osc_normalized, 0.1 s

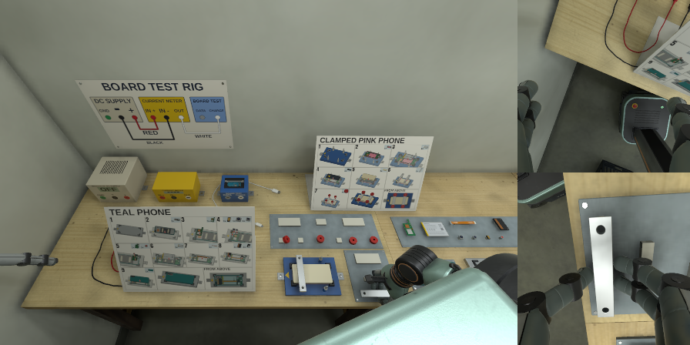R 194 -450 23, -1 0 -100, 94 -34 -1, 19, tips 0 -19 145, 12 18 147, -12 17 147. L 466 407 310, 17 0 -98, 0 -100 0, 126, tips 0 75 145, 12 -74 147, -12 -74 147. Base. Head -20 49. Camera 125 -27 833, 62 -22 -76, -34 -94 0

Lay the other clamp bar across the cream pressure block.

[0.000, 0.000, 0.000, 0.000, 0.000, 0.000, 0.96, 0.000, -0.001, -0.010, 0.000, 0.003, -0.010, 0.000, -0.002, -0.010, 0.000, 0.000, 0.000, 0.000, 0.000, 0.000, -1.00, 0.000, 0.000, 0.000, 0.000, 0.000, 0.000, 0.000, 0.000, 0.000, 0.000, 0.000, 0.000, 0.000, 0.000]
